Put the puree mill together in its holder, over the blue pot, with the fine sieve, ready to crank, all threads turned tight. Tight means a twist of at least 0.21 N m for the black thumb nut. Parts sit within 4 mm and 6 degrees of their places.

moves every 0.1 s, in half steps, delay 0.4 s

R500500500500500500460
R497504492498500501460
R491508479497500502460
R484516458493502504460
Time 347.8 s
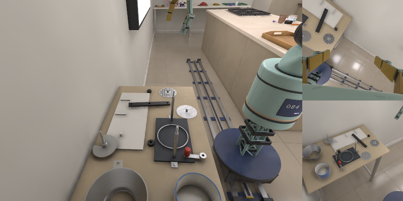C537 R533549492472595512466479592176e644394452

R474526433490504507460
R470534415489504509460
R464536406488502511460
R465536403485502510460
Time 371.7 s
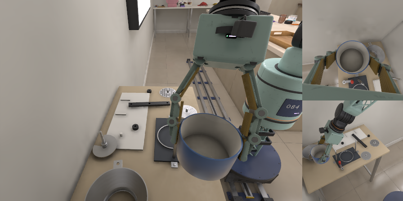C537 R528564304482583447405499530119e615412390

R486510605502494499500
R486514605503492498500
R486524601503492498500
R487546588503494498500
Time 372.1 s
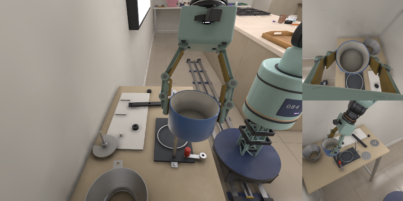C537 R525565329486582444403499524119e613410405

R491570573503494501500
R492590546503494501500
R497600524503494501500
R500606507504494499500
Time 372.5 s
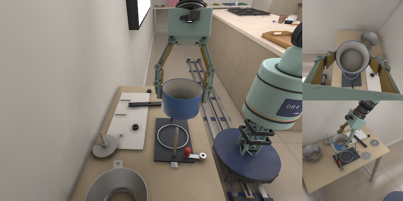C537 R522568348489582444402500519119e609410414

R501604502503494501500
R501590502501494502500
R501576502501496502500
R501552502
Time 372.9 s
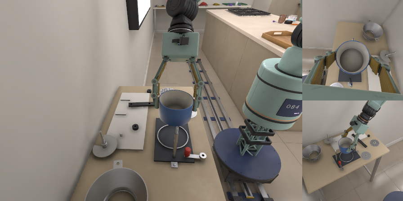C537 R521592357493582444401500513119e590423416

R501530502
R501512502
R500504500
hold
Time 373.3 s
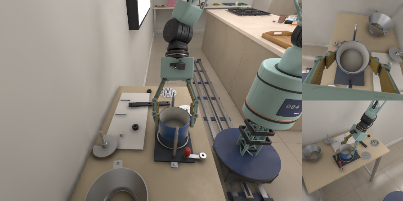C537 R521609357494582444400500510119e578434414

hold
R500508500
R500518500499498498500
R500518500
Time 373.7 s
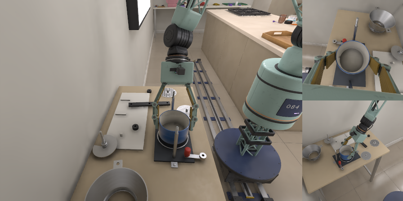C537 R521611357494583444400500510119e577435414

R501514502
R501512502
R500510500
R500508500
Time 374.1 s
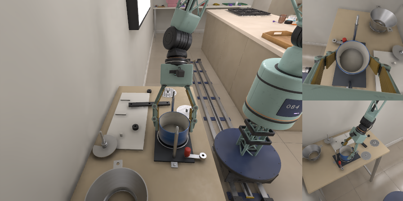C537 R521613357495583444400500509119e575436414

R500508500
hold
R501500502
hold
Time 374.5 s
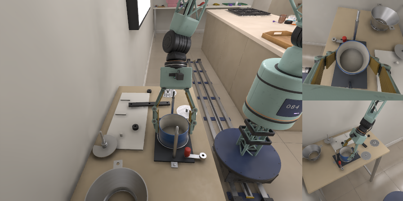C537 R521616357495583444400500509119e573439413

hold
R500502500502500499519
hold
hold
hold
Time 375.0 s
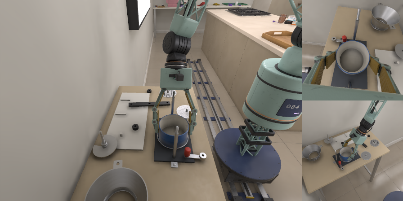C537 R521617357495583444400500509119e572439413

hold
hold
R500492500
R500480500
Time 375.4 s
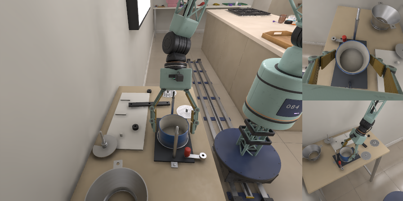C537 R521617357496583444400501509138e572440413

R500458500
R500434500
R492420498503494505460
R475418495507480514460
R446436488511468524460
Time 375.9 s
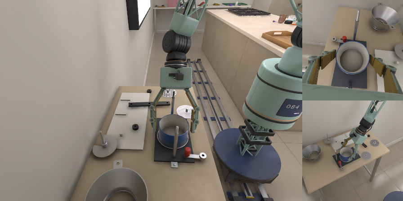C537 R521614357495583444400501509138e576436414

R417468483514462529460
R404498468516458531460
R408512446516458531460
R429512422515460533460
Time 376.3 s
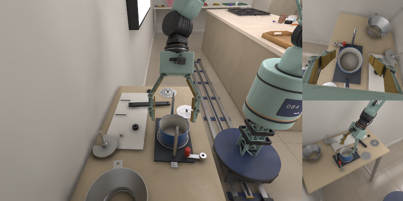C537 R518599357494584446400495502136e584428414

R450512406514460536460
R467512397516460538460
R474514392516462538473
R481516400513464534500
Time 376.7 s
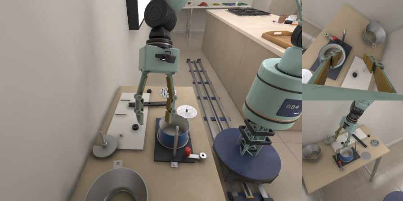C537 R498596348492589455410474465080e580434404

R485520416510468529500
R489520440506478523500
R494516466503486515500
R497512485501492509500
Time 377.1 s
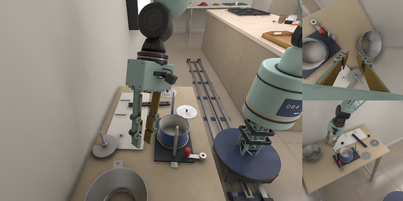C537 R491598328484591461430462439032e581437392

R499510496
hold
hold
hold
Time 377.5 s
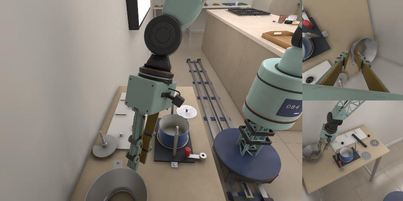C537 R489602315477590463450457425032e582441382

R494512494
R489528488
R487546480
R486550478
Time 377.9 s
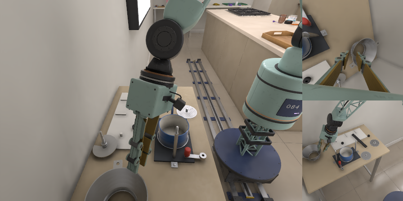C537 R489603314476590463451456424032e581441381

R488542482
R494528487
hold
R499502498
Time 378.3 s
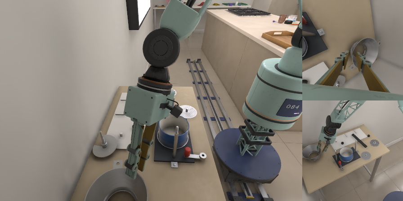C537 R487611311477590463451456424032e577448378

hold
R499500498498500501468
hold
R500500500500500500500
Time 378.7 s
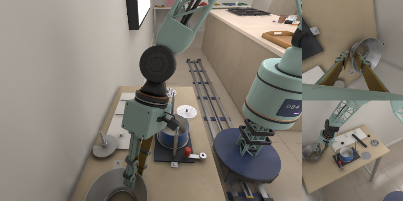C537 R485616309476590463451456424032e575451376

hold
hold
hold
hold
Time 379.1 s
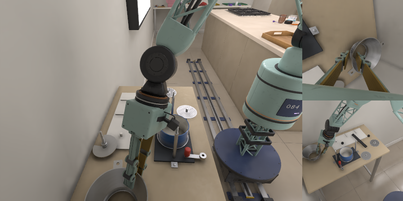C537 R485616309476589462452455425018e575451376

hold
R500486500
R501470504
R506446516500502500500
R509428528498504501500
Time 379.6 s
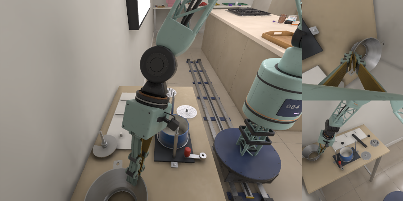C537 R485616309476590463452456425003e575451376

R521428553498504501500
R529440577498504501500
R533454589497506499500
R535462592499506498500
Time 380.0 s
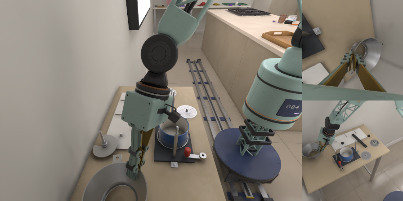C537 R486605312475590463450455425003e580444380

R536468594501506497500
R539468594501506497500
R540466593502506499500
R543468589502506499500
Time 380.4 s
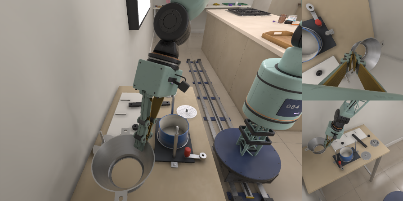C537 R492595328472588462448453428003e586433389

R555466583502506499500
R564468575502506499500
R578468563502506499500
R586472553501506497500
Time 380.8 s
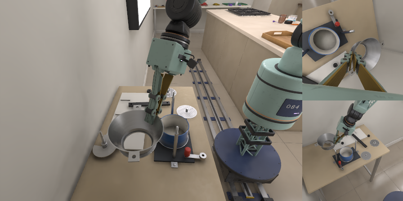C537 R500588348470588463445453431003e594422401

R594478543501504497500
R594490536501504497500
R570512526499504498500
R547534517
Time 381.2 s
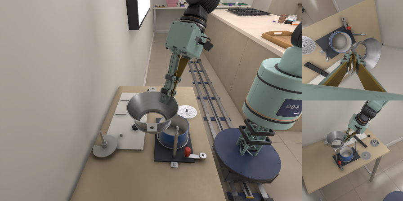C537 R515580363467588465442452434003e607412411

R526542509499500496500
R512532504
R503518501
R500508500
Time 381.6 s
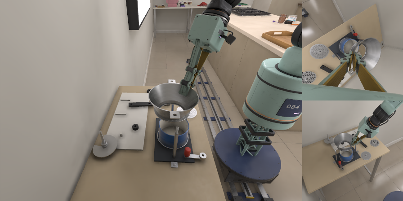C537 R532579370465587466440451437003e620404415

hold
R500496500
hold
hold
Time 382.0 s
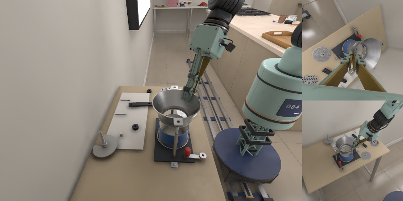C537 R534586371468588466439453436003e615407415

hold
hold
hold
hold
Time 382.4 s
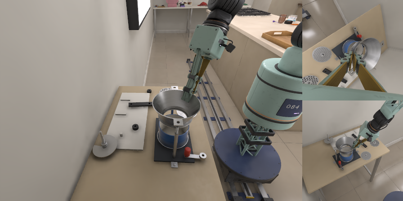C537 R534586371467588466439453436003e615407414

R498496501
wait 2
R500498500
R498506501499500503500
R497514502
R497516502499500503500
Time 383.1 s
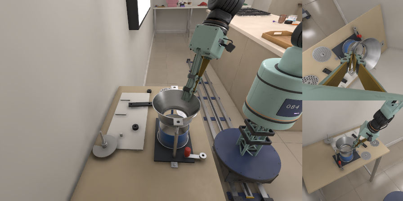C537 R534586371467588466439453436003e615407414

R501512502
R500510500
R500510500
R500516500
